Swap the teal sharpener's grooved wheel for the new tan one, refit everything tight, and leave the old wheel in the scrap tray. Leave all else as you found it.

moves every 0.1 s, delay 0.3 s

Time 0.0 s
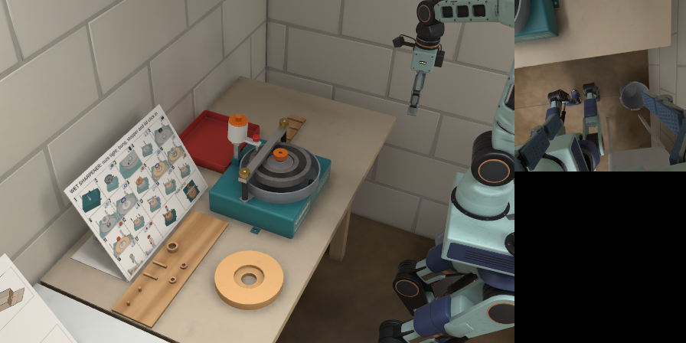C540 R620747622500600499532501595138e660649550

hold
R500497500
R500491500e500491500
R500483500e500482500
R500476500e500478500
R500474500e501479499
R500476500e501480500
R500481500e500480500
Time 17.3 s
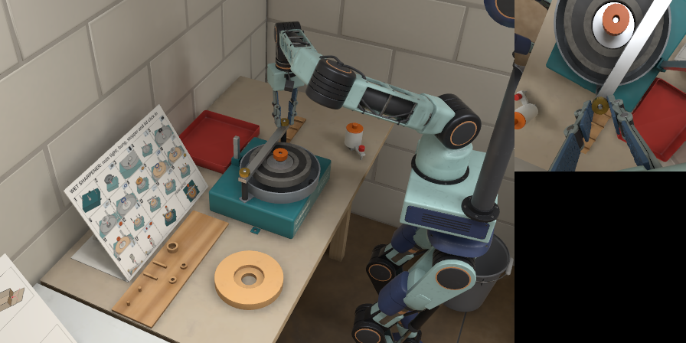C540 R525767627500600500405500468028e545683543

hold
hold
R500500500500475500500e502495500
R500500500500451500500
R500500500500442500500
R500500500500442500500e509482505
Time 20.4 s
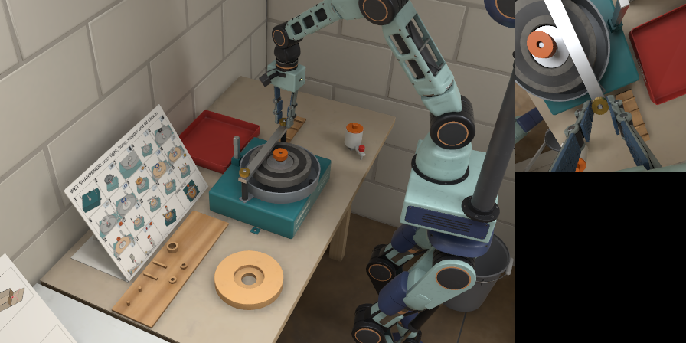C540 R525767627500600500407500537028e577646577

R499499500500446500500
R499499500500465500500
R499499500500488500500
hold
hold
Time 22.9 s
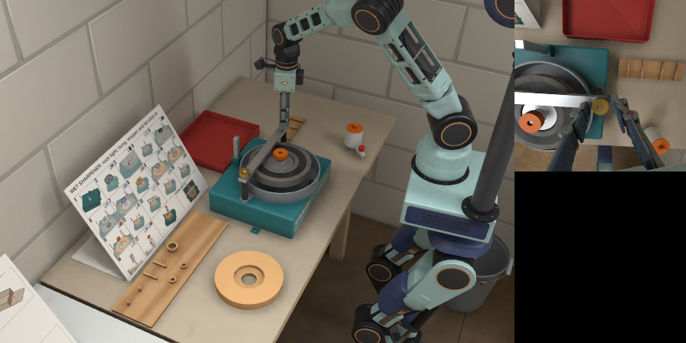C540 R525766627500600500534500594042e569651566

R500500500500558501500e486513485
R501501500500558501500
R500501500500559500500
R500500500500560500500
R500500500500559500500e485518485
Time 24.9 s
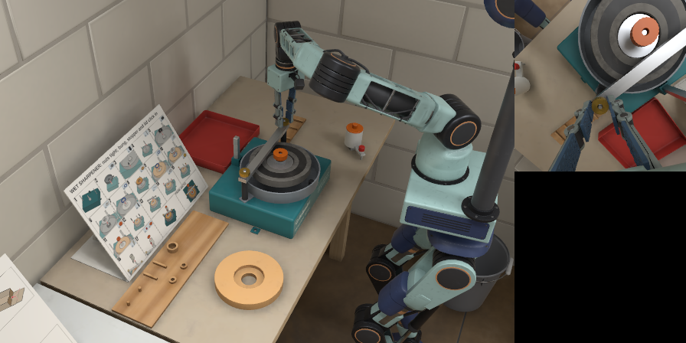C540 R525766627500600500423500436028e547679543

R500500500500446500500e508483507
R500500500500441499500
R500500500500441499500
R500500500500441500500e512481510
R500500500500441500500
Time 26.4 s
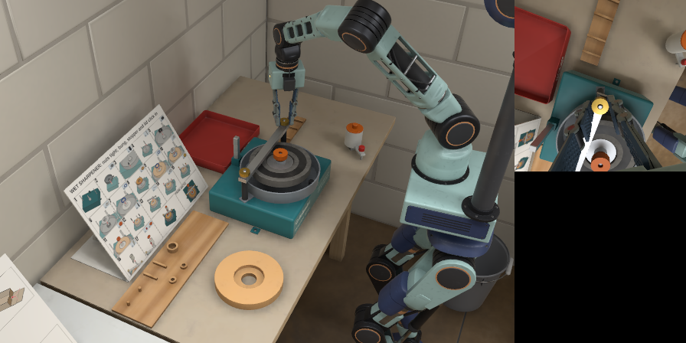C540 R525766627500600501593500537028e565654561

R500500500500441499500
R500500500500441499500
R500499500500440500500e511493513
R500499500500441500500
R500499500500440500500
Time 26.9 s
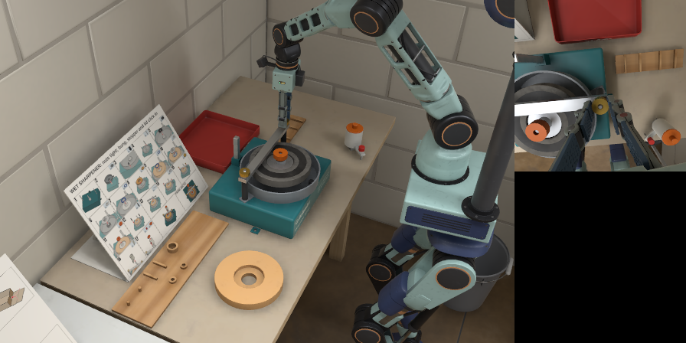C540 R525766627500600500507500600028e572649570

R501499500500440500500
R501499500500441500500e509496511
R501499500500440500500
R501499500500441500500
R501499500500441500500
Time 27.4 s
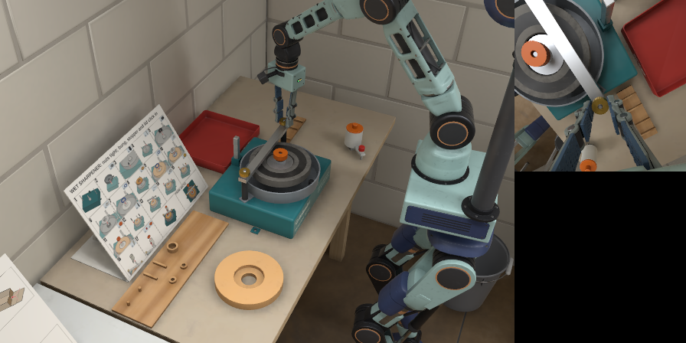C540 R525766627500600500413500549028e577646576

R501500500501440500500
R501499500501454500500
R500499500500477499500
R500499500500494499500
hold
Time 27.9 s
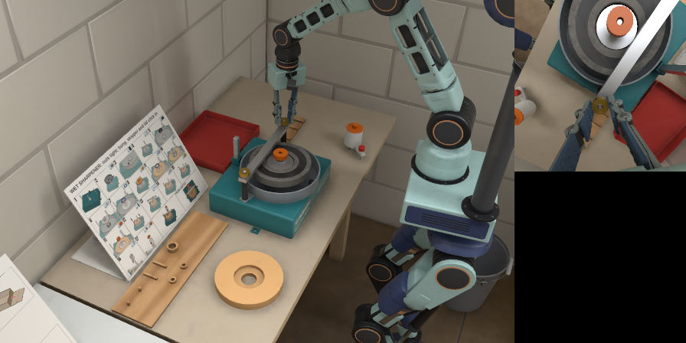C540 R526766627500600500417500445028e582645583

hold
R501499500500501500514
hold
R500500500
hold
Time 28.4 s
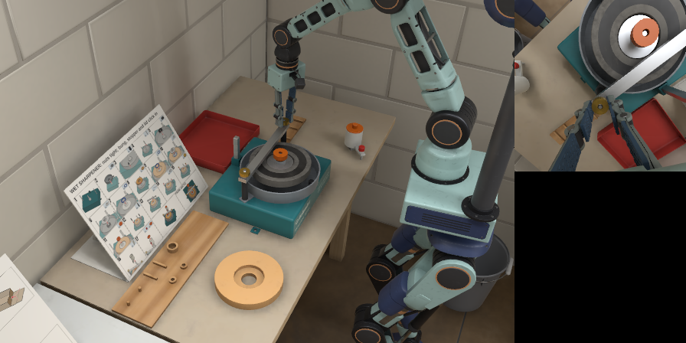C540 R526766627500600500423500436029e582645583

R500500500500513500500
R500500500500537500500
R500500500500553500500
R500500500500559500500
R500500500500559500500
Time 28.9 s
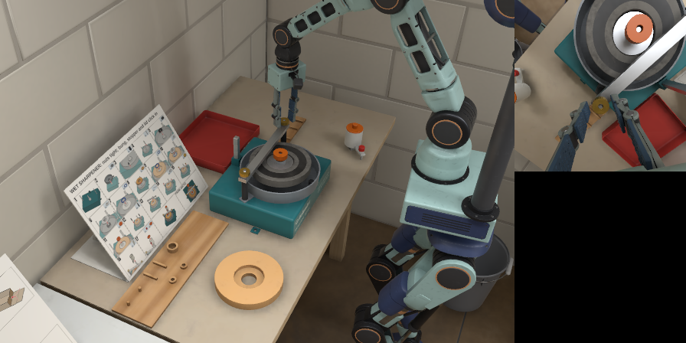C540 R526766627500600500410500457042e582645582

R500501500500559500500e490504486
R499501500500560500500
R500500500500560500500
R500499500500560500500
R500500500500560500500e488505485
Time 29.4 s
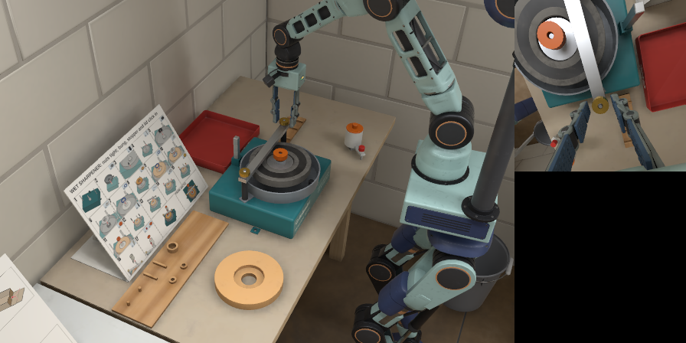C540 R526766627500600500422500562042e577647576

R500500500500559500500
R500500500500559501500
R500500500500559501500e488508484
R500500500500559500500
R499501500500560500500
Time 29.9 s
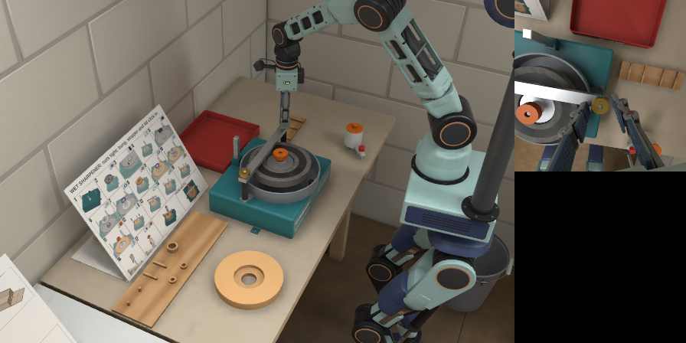C540 R526766627500600500523500597042e571649568

R500501500500559500500
R501500500500559500500e486512484
R500500500500560500500
R499500500500558501500
R500500500500559501500e486516484
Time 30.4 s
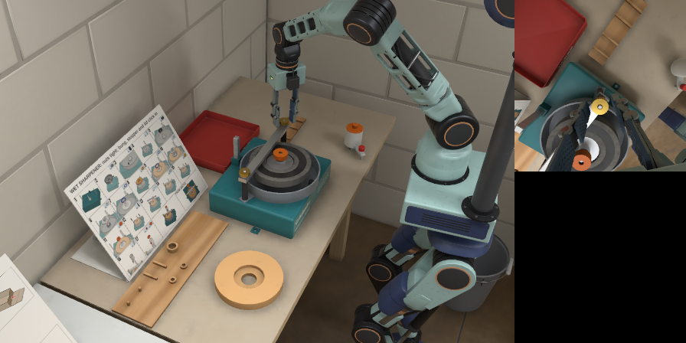C540 R526766627500600500598500520042e564655560

R501500499500560500500
R500501500500559500500
R500501501500559501500
R500500500500559501500e486520487
R500500499500559500500
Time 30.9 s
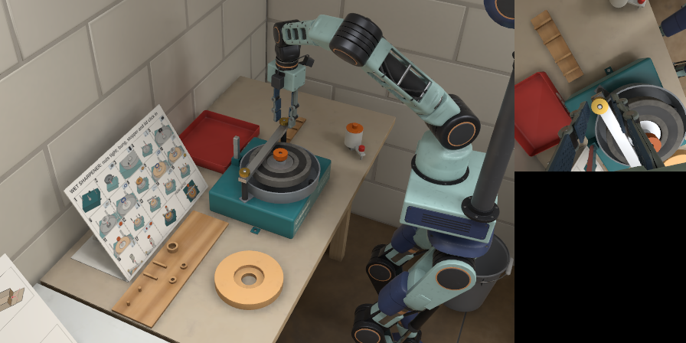C540 R525766627500600500561500421042e557663552

R499501499500559500500
R500501501500560500500e488521491
R500500501500560500500
R500500500500546500460
R501500500500522500460
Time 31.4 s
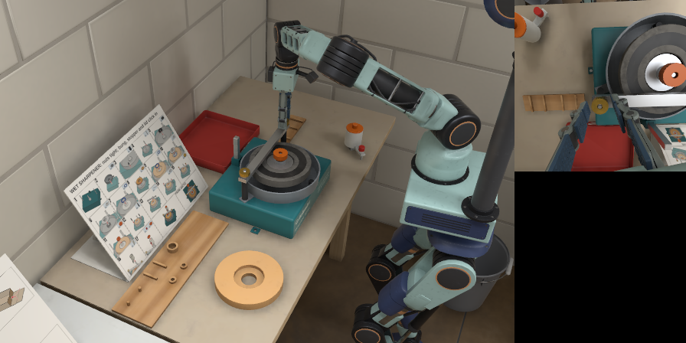C540 R525766627500600500455500411042e550674545

R500500500500505500460
R500500500500500500500
hold
hold
R500500500500486500500e501498501
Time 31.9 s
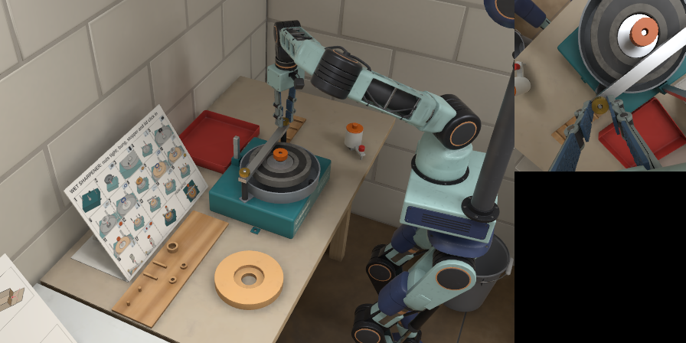C540 R525766627500600500423500437028e548678544

R500500500500462500500
R500500500500447500500
R500500500500441500500e510481509
R500500500500440499500
R500500500500439499500
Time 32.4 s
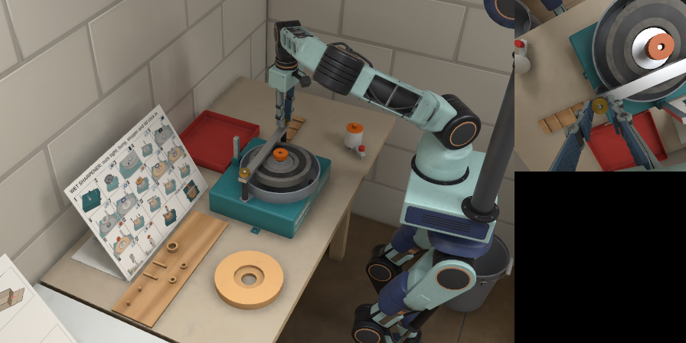C540 R525766627500600500460500408028e550673546

R500500500500440500500e513481512
R500500500500440500500
R500500500500441499500
R500500500500440500500
R500500500499440500500e513485515
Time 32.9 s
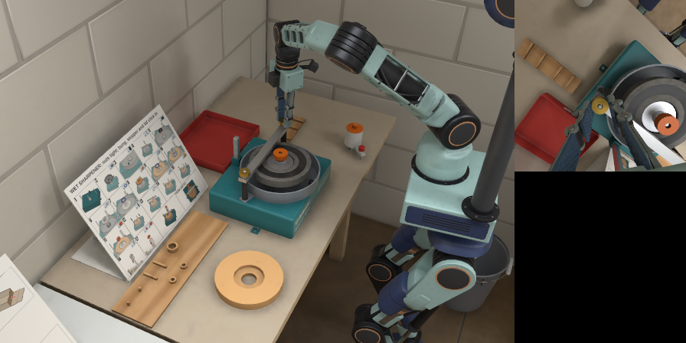C540 R525766627500600501566500424028e557663551

R500500500499440499500
R500500500500440499500
R500500500500441499500
R500500500500440499500e512489516
R500500500500441499500
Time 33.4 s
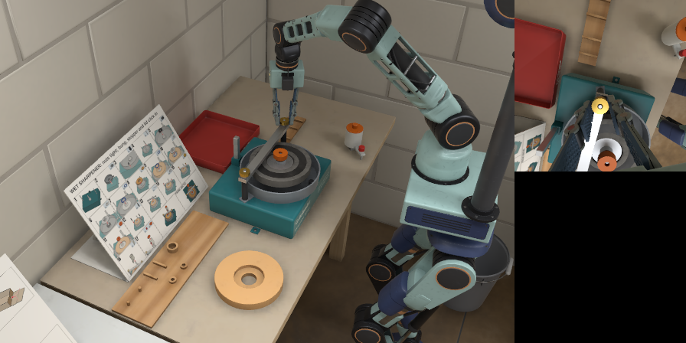C540 R525766627500600500596500526028e565654560

R500500500500441499500
R500500500500441499500e511494514
R500500500500440499500
R500500500500440499500
R500500500500441500500e509495512
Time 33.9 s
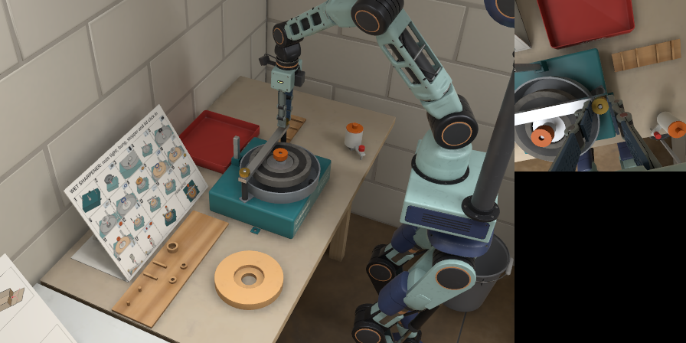C540 R526766627500600500518500598028e572649569

R500500500500441500500
R500500500500441500500
R500500500500440500500
R500500500500440500500
R500500500500441500500e508498510
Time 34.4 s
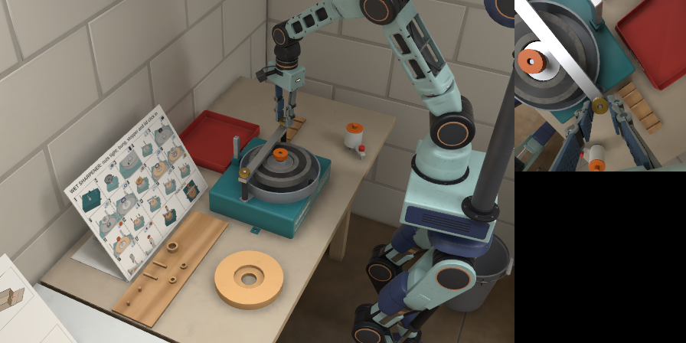C540 R526766627500600500419500559028e577646576

R500500500500441500500
R500500500500440500500
R500500500500453500500
R500500500501478500500
hold
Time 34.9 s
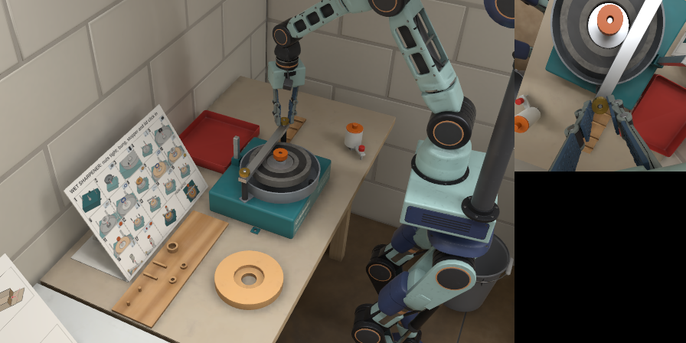C540 R526766627500600500413500452028e582645583

hold
R500500500500501500514
hold
hold
hold
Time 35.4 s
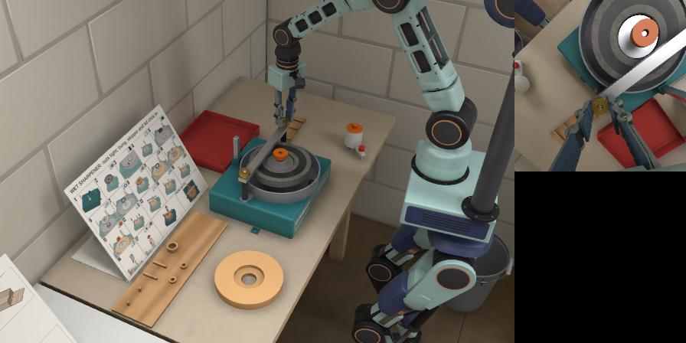C540 R526766627500600500423500436029e583645584

R500500500500504499500
R500500500500525500500
R500500500500547500500
R500500500500557500500
R500500500500559500500
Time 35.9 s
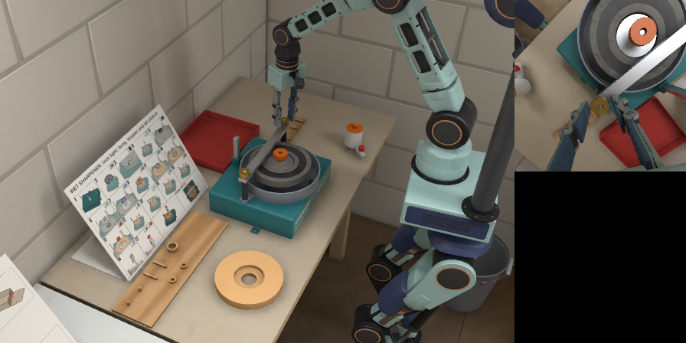C540 R526766627500600500414500449042e582645583

R500500500500560501500
R500500500500559501500
R500500500500559500500e489504486
R500500500499560500500
R499500499500559500500
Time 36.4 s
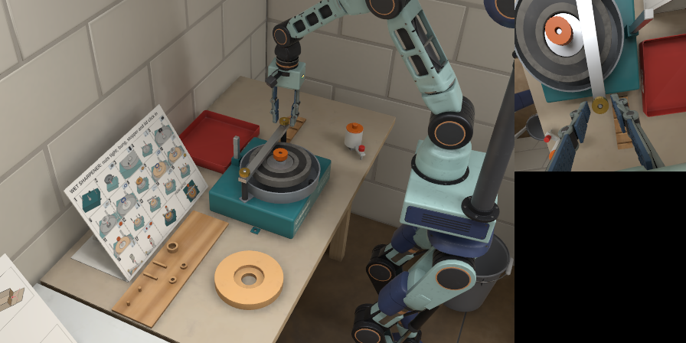C540 R526765627500600500415499553042e579646577

R500500500500559500500
R500501500500559500500e488506486
R500500500500560500500
R500500500500559501500
R500500501500559501500e488508484
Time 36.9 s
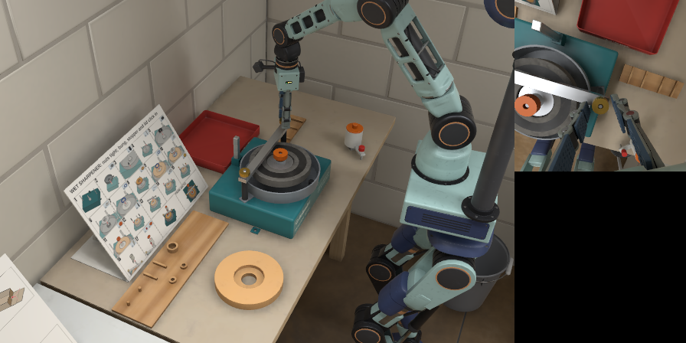C540 R526766627500600500512500599042e573648570

R500501500500560500500
R499500499500558500500
R500500500500559500500
R501500500500560501500e485514484
R500501500500560501500
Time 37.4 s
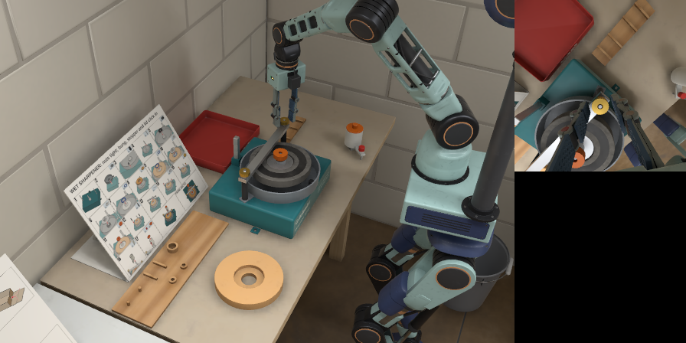C540 R525766627500600500594500533042e566653562

R500501500500560500500
R500500500500560500500
R500500500500559501500e485518485
R500500500500559501500
R500501500500558500500
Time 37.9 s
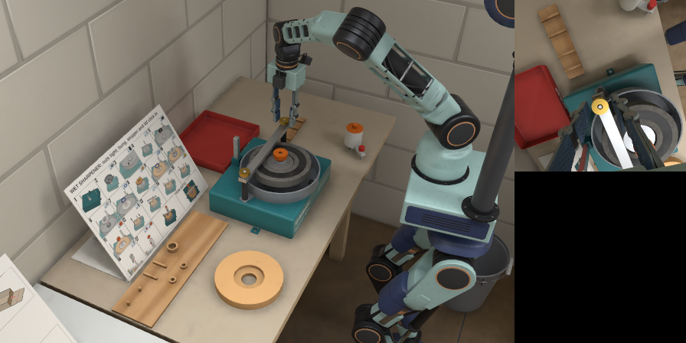C540 R525766627500600500570500428042e559661553

R500501500500560500500
R500500500500560500500e487522489
R500500500500559500500
R500500500500555500460
R500500500500534500460
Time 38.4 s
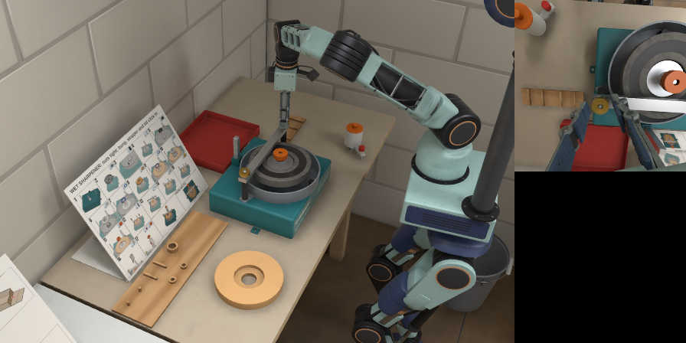C540 R525765627500600500465500406042e551671546

R500501500500512500460
R500501500500502500465
R500500500
hold
R500500500500495500500
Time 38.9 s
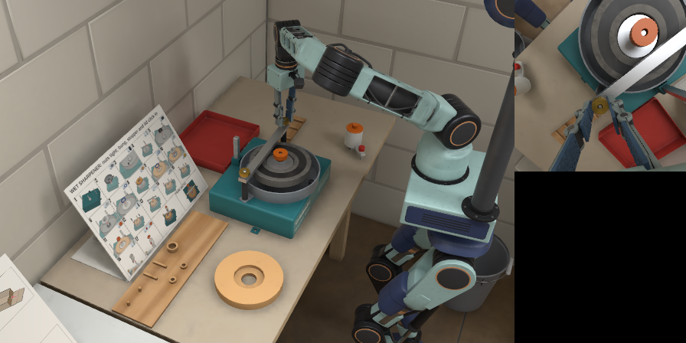C540 R525765627500600500422500437028e549676544

R500500500500475500500e503494502
R500500500500453500500
R500500500500442500500
R500500500500441500500e511481510
R500500500500441499500
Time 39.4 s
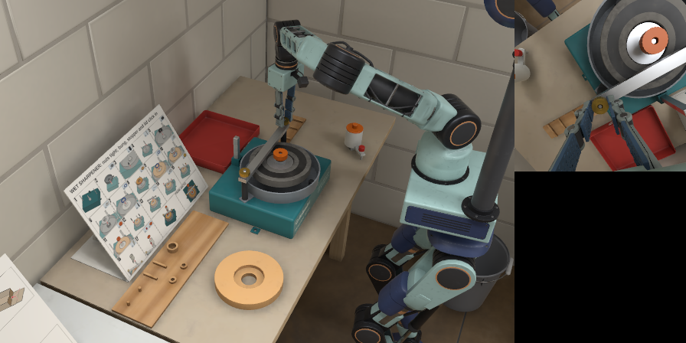C540 R525765627500600500451500413028e550673546

R500500500500440499500
R500500500500439500500e514481514
R500500500499440500500
R500500500500441499500
R500500500500440500500e514485515
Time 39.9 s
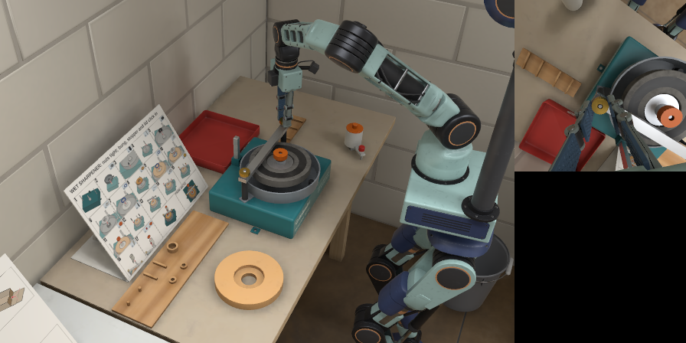C540 R525765627500600501557500418028e557662552

R500500500499439500500
R500500500499441499500
R500500500500441499500
R500500500500442499500e511490515
R500500500500441499500
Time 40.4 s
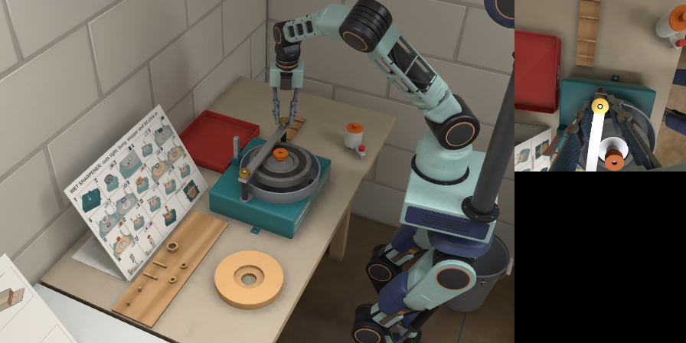C540 R525765627500600500599500517028e565654560

R500500500500440499500
R500500500500439499500e511494514
R500500500500441499500
R500500500500440499500
R500500500500441500500
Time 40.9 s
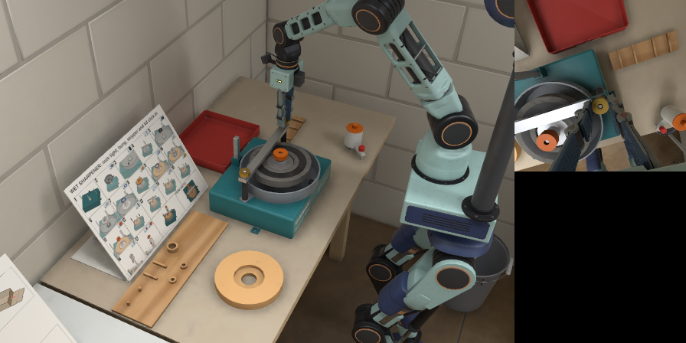C540 R525765627500600500529500596028e572649569

R500500500500441500500e509495511
R500500500500441500500
R500499500500440500500
R500498500501440500500
R500498500501441500500
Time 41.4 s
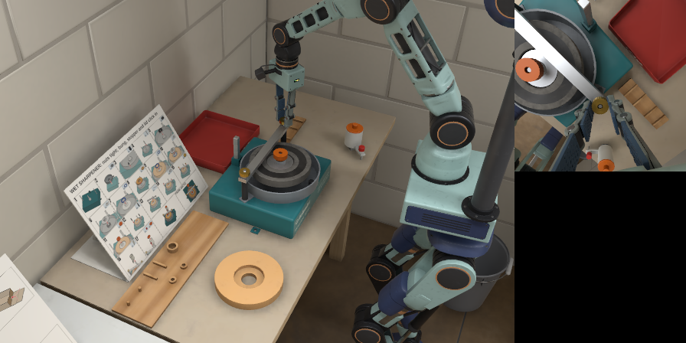C540 R526765627500600500426500567028e577646576

R500497500500440500500e508498509
R500496500500440500500
R500496500500445500500
R501496500500465500500
R501498500500488500500
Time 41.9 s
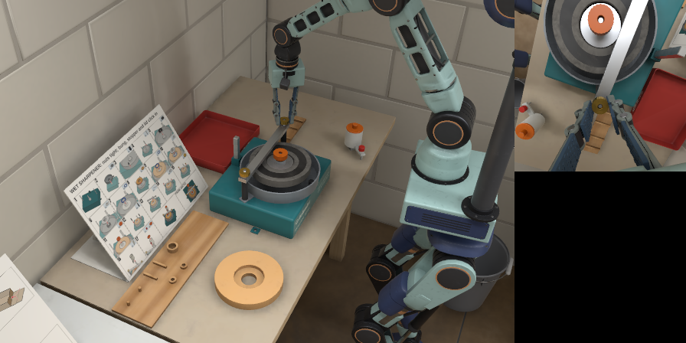C540 R526765627500600500407500463028e582645582

hold
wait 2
R500501499
hold
hold
R501500500
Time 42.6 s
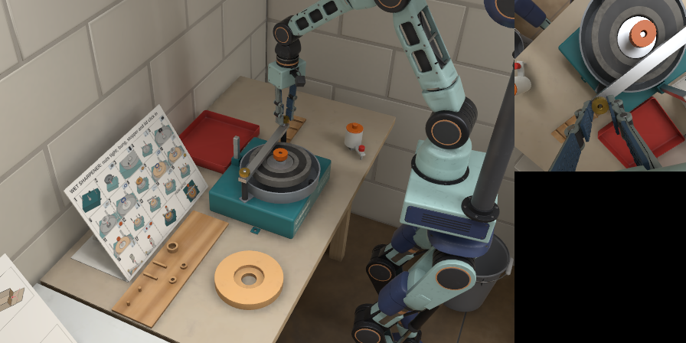C540 R526764627500600500423500436028e584644584

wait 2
R501487500
R502475500500502500500
R505472503500510500500
R508479506500520500500
R513495510500532500500
R518511513500541500500
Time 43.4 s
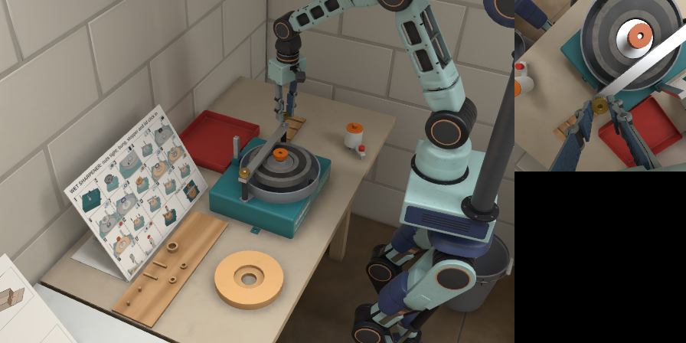C540 R526758627500600500421500438028e587642582

R520522515499548500500
R519527515500552500500e487506501
R518530513500553500500e484508500
R516530511500553500500
R515531511500553500500
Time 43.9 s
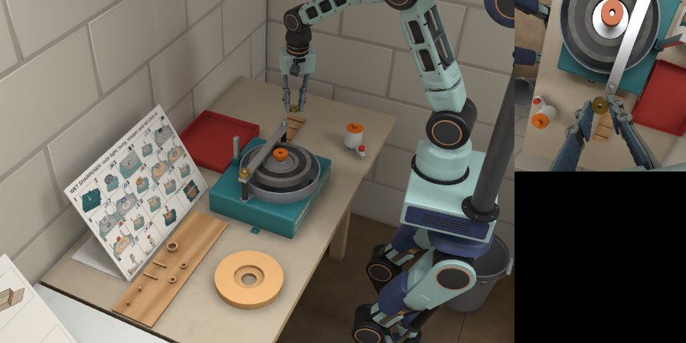C540 R535761634500600499400500507028e586643582

R514533510500554500500
R512534508501554500500
R510534507501554500500e474519502
R508535506500554500500e473522502
R507536505500553500500e473524504
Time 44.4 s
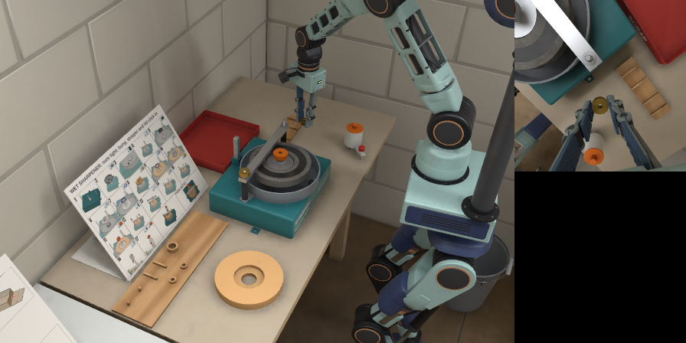C540 R543778639500600500453500588028e575650584

R505535504500548500500e476524505
R504534503501541501500e479524506
R503532502501528501500
R501526501500513500500
R500520500500505500500
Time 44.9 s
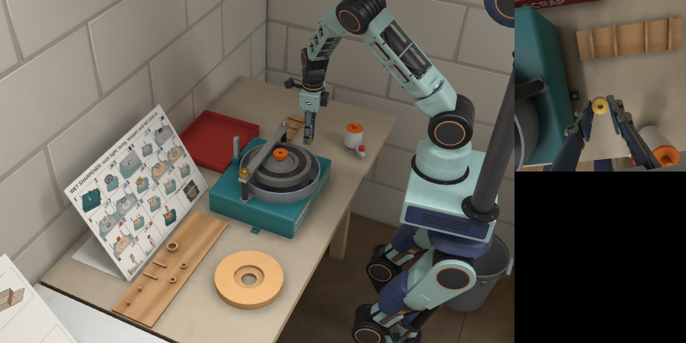C540 R547797642501600500546500589028e561663587

R500514499500501500514
R500508499
hold
hold
hold
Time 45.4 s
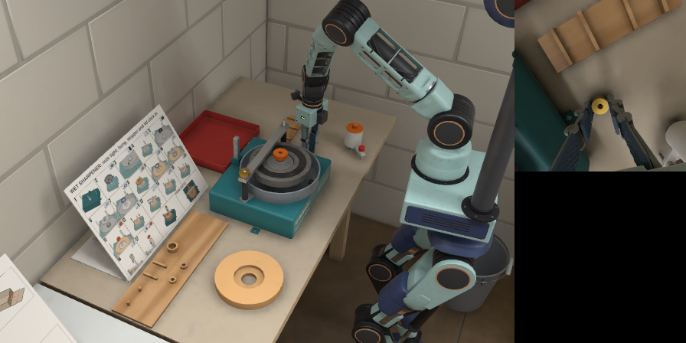C540 R548809642501600500563500578034e557670591

hold
R500486500
R500471500500502500500
R500456500500511501500
R500448500500520500500
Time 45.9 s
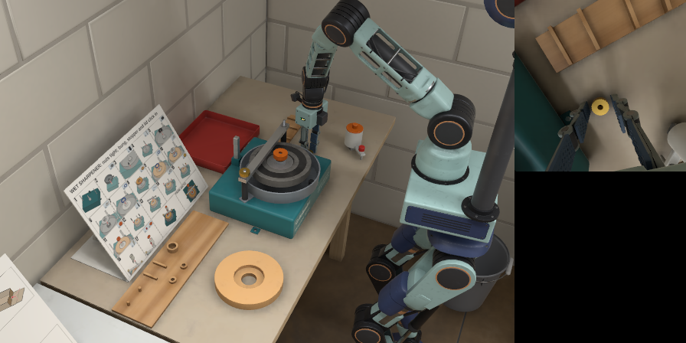C540 R547808643501600500562500578042e558668590

R500442500500532500500e509479466
R500441499500542500500
R497445495500545500500
R492449489499544499500
R482458475499546499500
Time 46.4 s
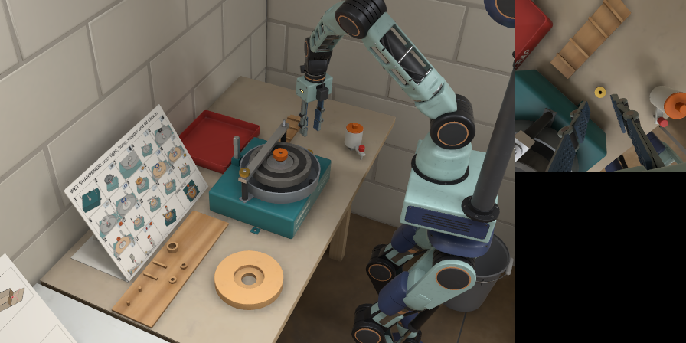C540 R547779642499600501591500542042e565656575

R474470462500547500500e497501453
R468480453500548500500e494508449
R466487450499548500500e493514451
R465492450499548500500e492518452
R465494449500549500500
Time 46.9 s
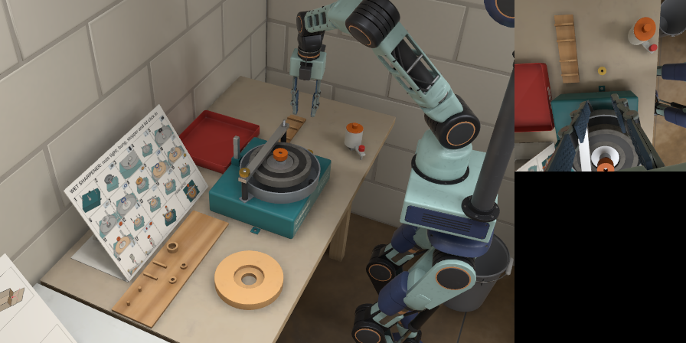C540 R537759627500600501591501458042e566653552

R466495450500547500500
R465495450499548501500
R466495451499547501500e496526463
R466495450499547501500e497528465
R466495450499546500500e498527470
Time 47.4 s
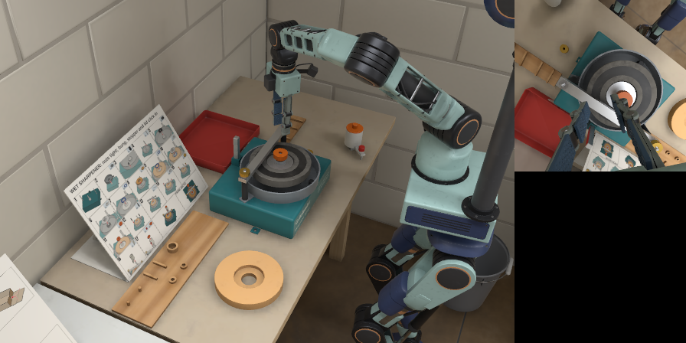C540 R519755600500600501523501403042e564664527

R467496452499542500500e499524476
R471501458499530501500e499519482
R475506464499519501500
R484511477499509501500
R492514489499503500500
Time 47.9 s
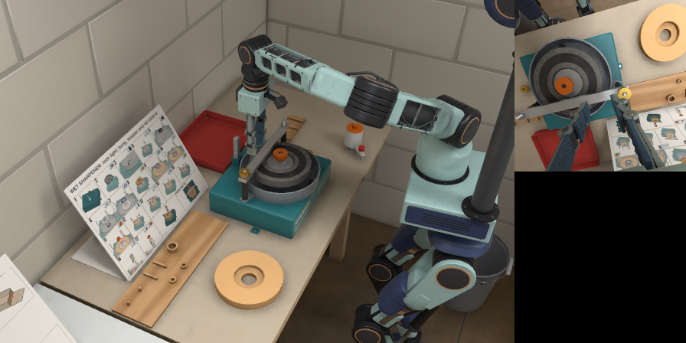C540 R501753574500600501449501414042e563678512

R497510496
hold
hold
hold
R501510501500502500500
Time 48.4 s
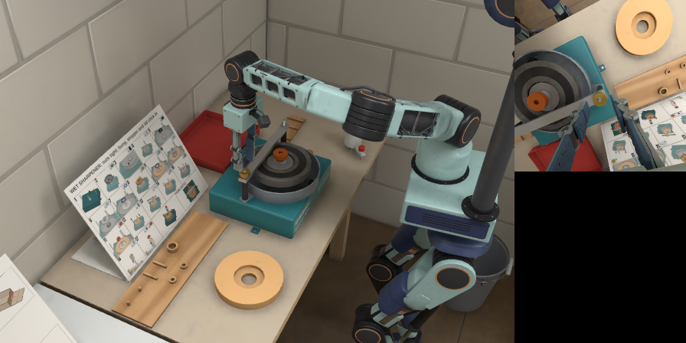C540 R496758568501600500442500419042e562682510

R501520501500503500500
R501522501
R500517500
R500509500
hold
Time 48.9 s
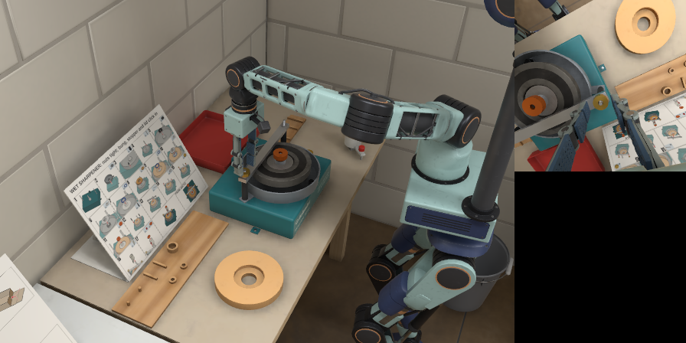C540 R497764568501600500440500420042e561684509

hold
R500500500501501501460
R500500500501501501460
R500500500500500500460
hold
